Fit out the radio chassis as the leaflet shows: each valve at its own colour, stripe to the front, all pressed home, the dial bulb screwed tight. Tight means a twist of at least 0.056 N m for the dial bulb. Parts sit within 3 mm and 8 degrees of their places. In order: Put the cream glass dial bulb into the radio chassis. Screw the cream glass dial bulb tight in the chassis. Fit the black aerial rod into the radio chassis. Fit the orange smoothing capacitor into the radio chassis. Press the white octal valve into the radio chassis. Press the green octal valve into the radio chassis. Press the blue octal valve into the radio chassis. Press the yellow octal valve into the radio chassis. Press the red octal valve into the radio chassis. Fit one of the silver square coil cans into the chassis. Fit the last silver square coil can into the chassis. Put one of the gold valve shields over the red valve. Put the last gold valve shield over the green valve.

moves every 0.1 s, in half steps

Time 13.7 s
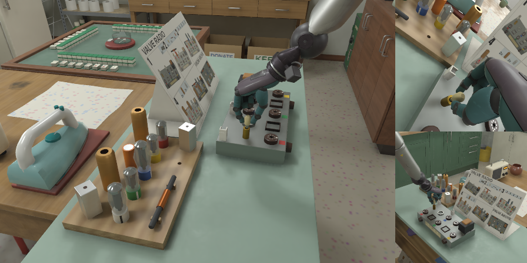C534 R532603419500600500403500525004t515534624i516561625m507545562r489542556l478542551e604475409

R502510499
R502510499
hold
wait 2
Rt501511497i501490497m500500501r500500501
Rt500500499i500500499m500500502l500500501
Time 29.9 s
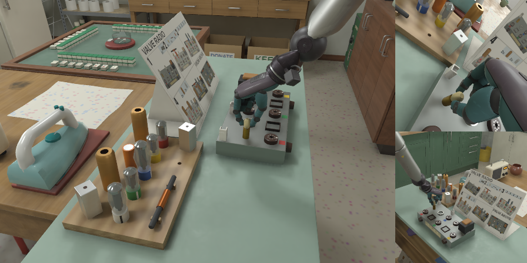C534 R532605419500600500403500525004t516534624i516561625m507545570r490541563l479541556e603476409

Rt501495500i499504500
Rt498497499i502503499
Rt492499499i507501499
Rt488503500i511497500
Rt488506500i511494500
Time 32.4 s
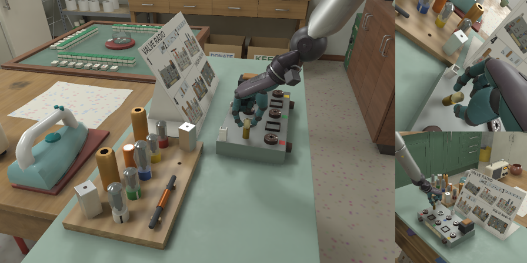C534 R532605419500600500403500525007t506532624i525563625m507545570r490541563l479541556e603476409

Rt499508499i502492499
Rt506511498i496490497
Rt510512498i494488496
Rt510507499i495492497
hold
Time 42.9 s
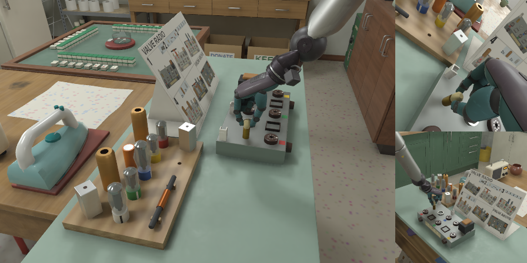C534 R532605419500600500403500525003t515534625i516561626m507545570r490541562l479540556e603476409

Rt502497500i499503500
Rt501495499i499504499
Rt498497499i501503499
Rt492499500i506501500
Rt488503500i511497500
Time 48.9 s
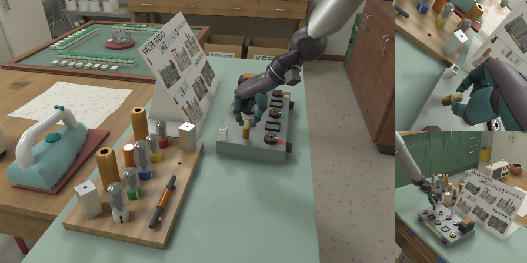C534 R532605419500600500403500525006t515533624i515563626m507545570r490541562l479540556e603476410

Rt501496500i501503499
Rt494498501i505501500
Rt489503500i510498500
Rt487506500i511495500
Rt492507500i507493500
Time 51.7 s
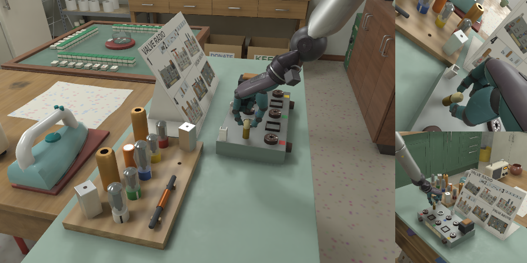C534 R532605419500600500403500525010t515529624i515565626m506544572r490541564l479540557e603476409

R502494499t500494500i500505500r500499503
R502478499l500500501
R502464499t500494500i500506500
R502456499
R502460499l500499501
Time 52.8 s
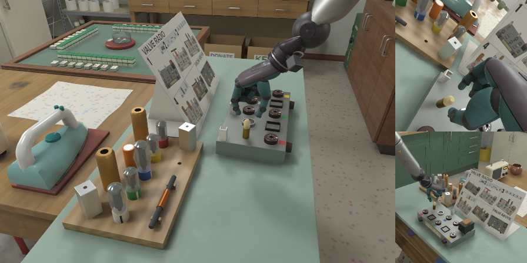C534 R532597419500600500403500525021t515522624i515572626m506544574r490540566l479539560e607471406

Rt500498500i500503500m500500502
Rt500490502i501512502m499500515
Rt500478501i503523501m498518538
Rt500472499i506526499m498549547
Rt500477497i506520497m500558532
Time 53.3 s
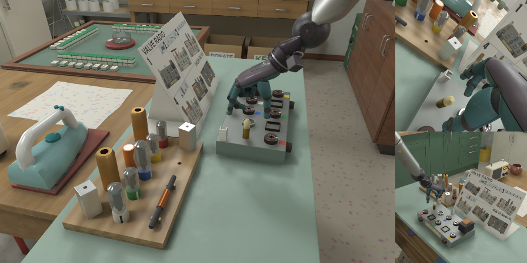C534 R532597419500600500403500525075t515496625i520599626m504575622r490540566l479539560e607471406

Ri505511497m502540511
Rm502520500
hold
Rt500501500i501499500m500498500
R494500492t500511501i501490500m500488500
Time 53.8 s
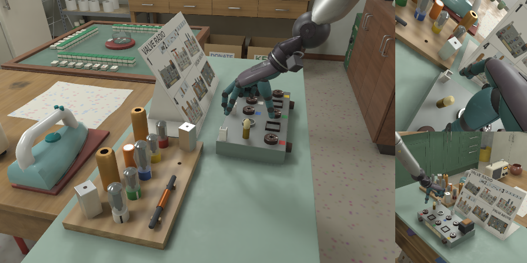C534 R532597419500600500403500525096t515490623i523600626m506602625r490540566l479539560e607471406

R482504480500500504500t500515501m500488500
R471506467501500506500t500514501i500493499m500488500
R465508459502500508500t500512500i500492499m500488500
R464506455503500507500t500512500i500489500m500488500
R462506456504500509500t500512500i500489500m500488500
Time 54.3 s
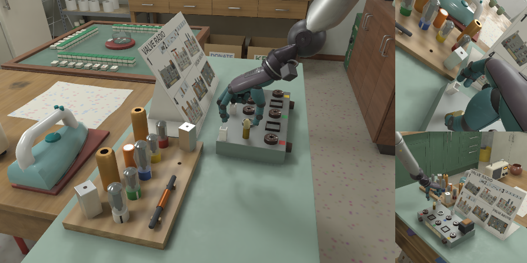C534 R526599412496600501403495525056t515512625i524583626m506582625r490540566l479539560e601472403

R462506456502500510500t500511500i500488500m500488500
R462508456502500510500t500509500i500488500m500488500
R462508456502500508500t500509500i500488500m500495500
R461508454502500508500t500504500i500494500m500495500
R459508455502500508500t500504500i500497500
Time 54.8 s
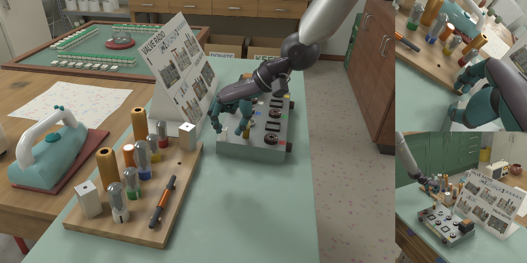C534 R518600403490599502404489525029t515524625i524568626m506569625r490540566l479539560e591473398

R462508456502500510500t500502499i500498499m500498499
R462508456502500510500t500501500i500499500m500499500
R462508456502500510500t500503500i500498500m500499500
R462508456503500507500t500507499i499497500m500497500r500500498l500500498
R462508456503500507500t500501500i500501500m501500500r500500499l500499500
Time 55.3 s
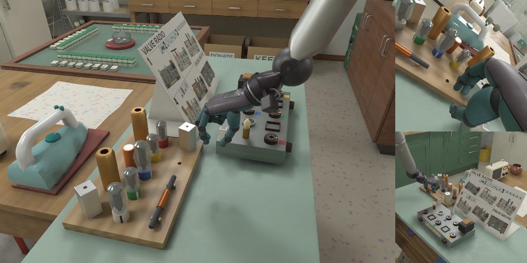C534 R510602395484599504404484524022t515528624i524565625m506566625r490540566l479539559e583476393

R461508454502500508500i500502500r500501500
R461508454502500510500m500501500r500500501l500500501
R462506456502500510500
R462508456502500510500
R462508456502500510500
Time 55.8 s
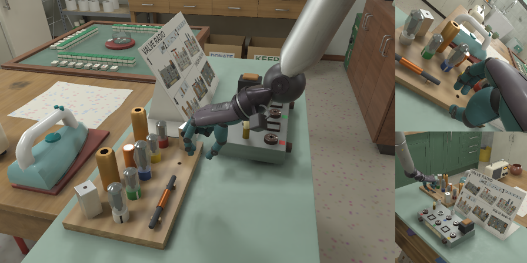C534 R501604386478597505406477524025t515527624i524567625m506567625r490540566l479539560e575479387

R460508457502500510500
R462508456502500508500
R462508456501500506500
R462508456503500505500e470522474
R460508457503500505500e470524474
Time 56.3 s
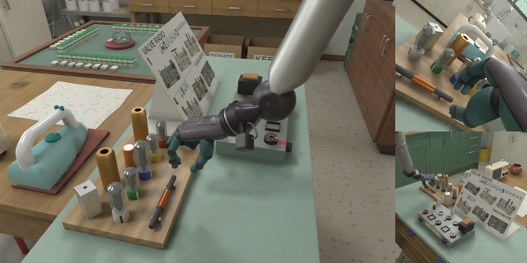C534 R492606377473596507407472524025t515527624i524567625m506567625r490540566l479539560e568483382

R462508456503500505500e470524474
R461508459502500508500e469524470
R462510456502500508500e469528470
R463512458502500510500e470532472
R471518465502500510500e471536480
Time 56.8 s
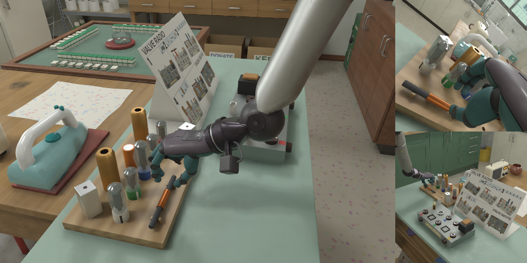C534 R484608368468594508409467523025t515527624i524567625m506567625r490540566l479539560e562488376

R482522475502500510500e475538489
R491520486502500508500e481532498
Re489520501
hold
hold
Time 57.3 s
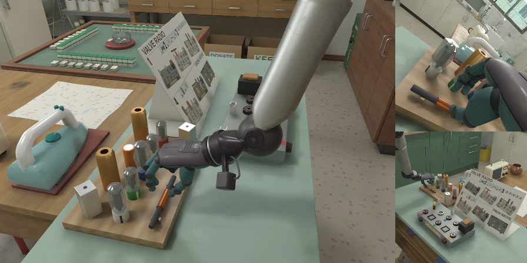C534 R482611366464593509410463523025t515527624i524567625m506567625r490540566l479539560e559493375

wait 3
R502500504
R503500505
hold
R502498504
hold
hold
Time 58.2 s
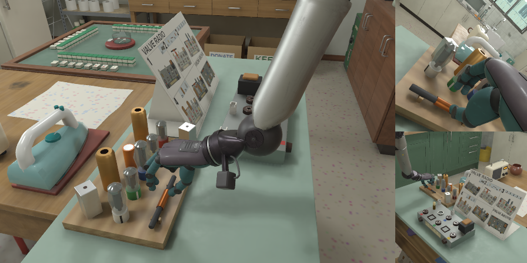C534 R482611366464593509410463523025t515527624i524567625m506567625r490540566l479539560e559494375

R500510500501498502500
R502522499
R502532499
R502534499t500501500
R502532499t500506498i500497499m500498499r500500499l500500499
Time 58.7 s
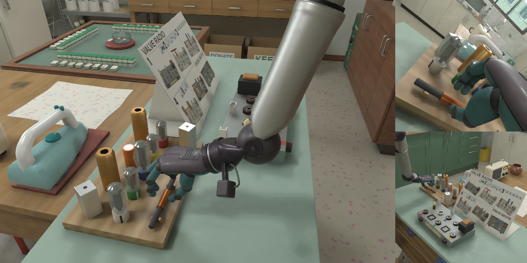C534 R482617366464593509410463522024t515528624i524567625m506567625r490540566l479539560e557498376

R502526499t500501500i500499500m501500500r500501500l501500500
Rt501507498i500497499m500497499r500500499l500500499
Rt501512497i499495499m500495499r500500497l501500497
Rt502516495i499492498m499493497r500500497
Rt501510497i499496499m500496499r500500497
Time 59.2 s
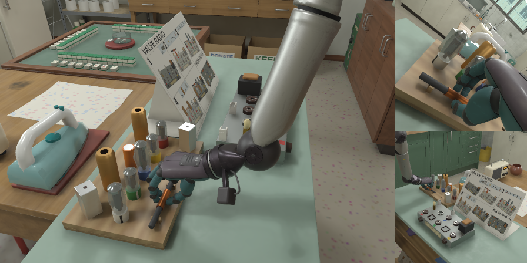C534 R482619366464593509410463522011t515535623i523561624m506561623r490540563l479539557e556501376

Rt501511497i500497499m500497499r500500497l501500498
Rt501511496i500496499l501500498
Rt501513496i500495499m500495499r500500497l500500498
Rt501514496i499494499r500500497l500500498
Rl500500498
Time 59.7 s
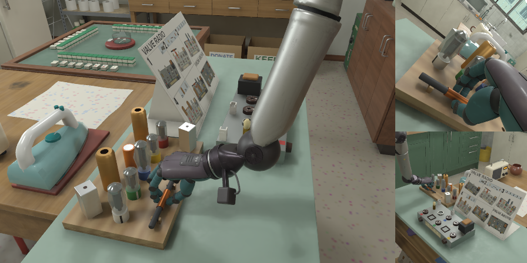C534 R482619366464593509410463522010t515535623i523561624m506561624r490540559l479539554e556501376

Rt501515495i499494498m499495498r500501498l500501498
hold
Rr500501499l500501499
R500488504t502515495m500495498r499501499l500501499
R503468507
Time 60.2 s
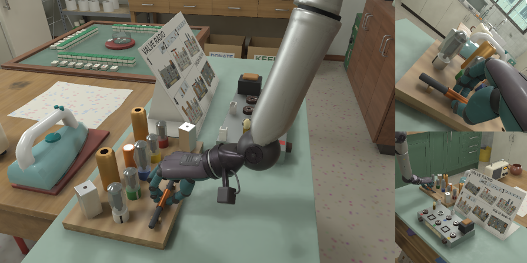C534 R482619366464593509410463522010t515535623i523561624m506561624r490541557l478541552e556501376

R514452526
R536448558501502502500i499493498m500494498r500501499l500501499
R557452590
R569458611
R573460620500502500500
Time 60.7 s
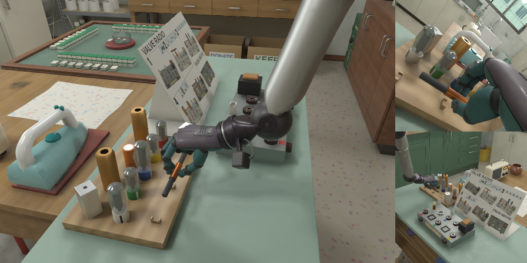C534 R490609380463592510410462523010t516536623i523561625m506561624r490542556l478542551e563491383

R576464621
R577464623
R578466625e585468580
R578464625500502500500e590472575
R577464623
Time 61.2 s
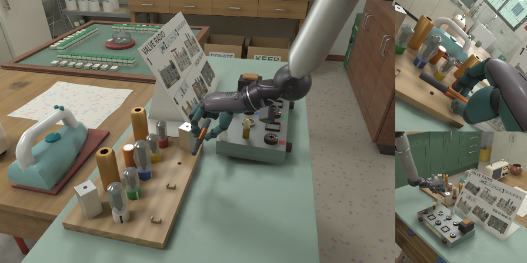C534 R505603405463592510411462524010t516536623i523561625m506561624r490542556l478542551e579484398

R577466623500502500500
R577466623
R574476618500502500500
R569488611500502500500
R554506588
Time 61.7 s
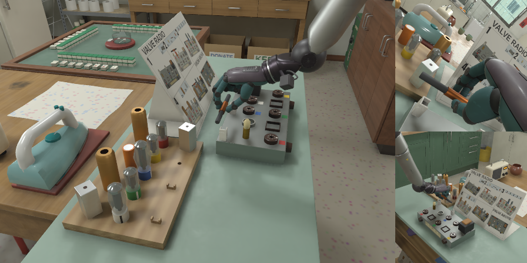C534 R519598429463592511411462525010t516536623i523561625m506561624r490542556l478542551e598480410

R534526555500502500500
R517530523
R505522506
hold
hold
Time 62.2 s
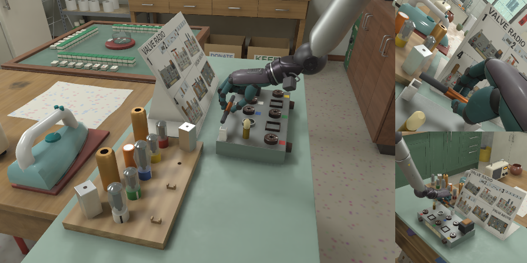C534 R522602434463592511411462525010t516536623i523561625m506561624r490542556l478542551e601484415

hold
hold
hold
hold
R502498495
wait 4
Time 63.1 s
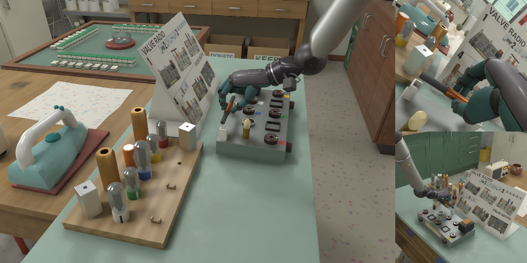C534 R522602434464592511411462525010t516536623i523561625m506561624r490542556l478542551e600484415

R504504498t501515495i499492498m500493497r500501500
R504512498502498499500
R504516498
R504516498
R502514499
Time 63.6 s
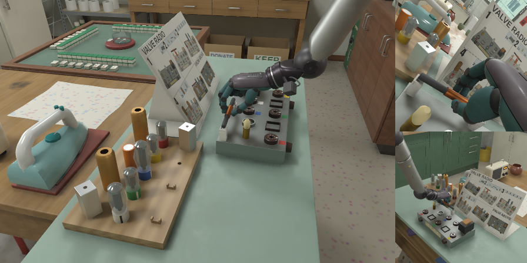C534 R523605433464593511411462524010t515536623i523561625m507561624r490543556l478542551e600486416

R502512499
R502512499
R502510499
hold
hold
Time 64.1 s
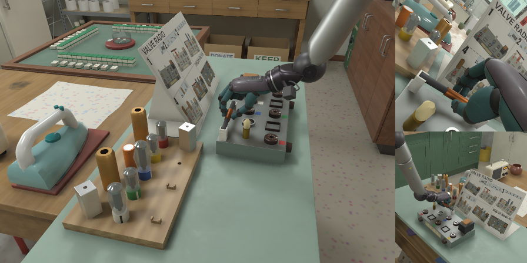C534 R523607434464593511411462524010t516536623i523561625m507561624r490543556l478542551e599488417

R501500497
hold
hold
Rt501508498i499496499m499496499
Rt499500500i500499500m500499500
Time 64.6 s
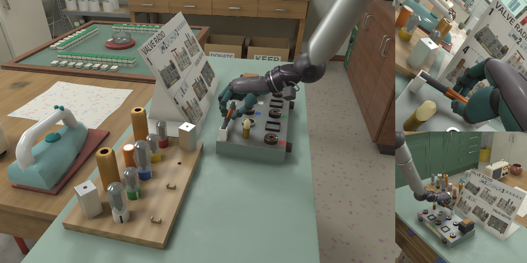C534 R523607433464593511411462524011t515535624i523561625m506561625r490543556l478542551e599489417

Rt500498500i500502500m500502500
Rt500498500i500503500m501503500
hold
Ri500501500m500501500
R500496500498500492500
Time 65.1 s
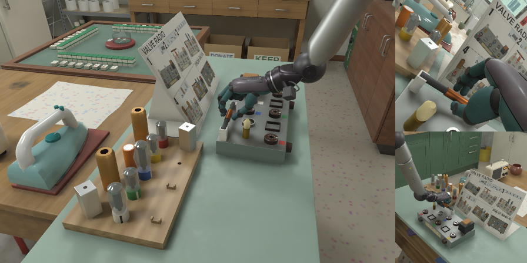C534 R523607433464593511411462524016t515533624i523564625m507564625r490543556l478542551e599488417

R496490500493500479500
R492484502489500467500t500497500r500500503l500499501
R491480500488500459500r500499504l501498505
R492482502487500458500t500502500i500499500m499500500r500497509l501497509
R492482502486502456500t501511498i500495499m499496499r500498506l501499506
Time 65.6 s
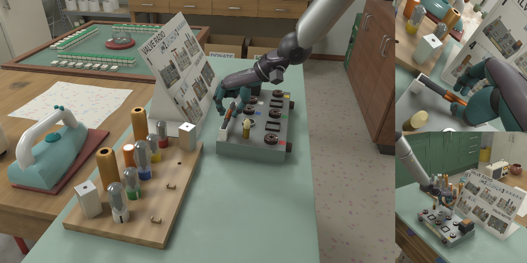C534 R522605433486599504404486526016t515532624i523563625m506564625r490540563l479539557e599483413

R495484504490502463500t500501500i500498500m500498500r500499505l500500504
Rt500507498i500495499m500496499r500500501l500500501
Rt499495501i500501500m500500501r500500501l500500501
hold
Rt500499502i500498501m500497501
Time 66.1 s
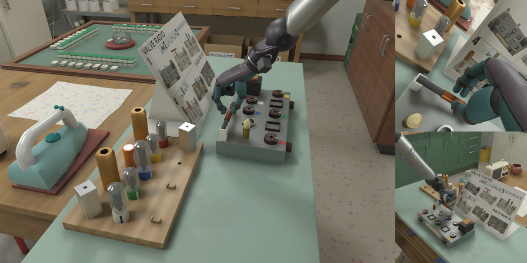C534 R521604434500600500404500527012t515534624i523561625m506561625r490540566l479539559e602483415

Ri500497501m500496500
Rt500504500i500496500m500495500
Rt500506500i500494500m500495500
Rm500495500
Rt500505500i500494500m500495500
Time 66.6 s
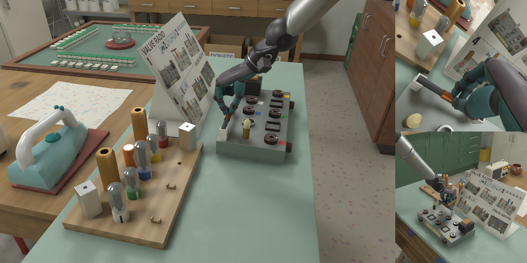C534 R521604434500600500404500527000t515540625i523554626m506553625r490540566l479539560e602483415

R502502499t500506498i500496499m500497499
R502508499t502518493i498491496m499492496r500500498l500500498
R502512499t504531484i496485492m499485491r500500497l501500497
R502514499t503524489i497488495m499489494r500500497
R504518498499500498500r500500497l501501497
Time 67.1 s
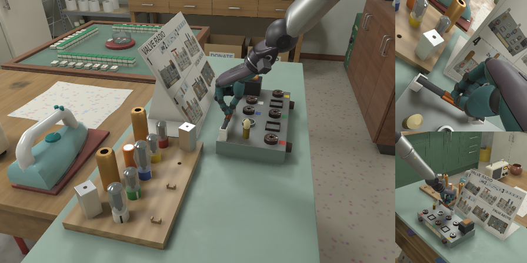C534 R521604434499600500404499527000t515546623i524550625m504549623r490540563l479539557e602484415

R502520499t506534480i495483492m500485491r500500497
R502522499t504528485i495485493m501489494r500500497l500500498
R501524497t503523488i496488494m500494496r500500497l500500498
Rt501518492i495490496m501500500r500501498
Rm501501501l500501499
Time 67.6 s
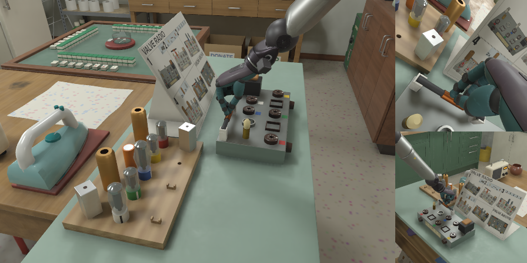C534 R521604434499600500404499527000t515546623i525550625m505542620r490541559l479540553e602484416

Rt502520491i495490496m501499500
hold
Rt500511495i498491496m500501501r500501501l500500501
R500524496t499510496i498491496m500502501
Rt500512495i498490496m500501501r500500502
R500514496t501519492i496487495m500498499
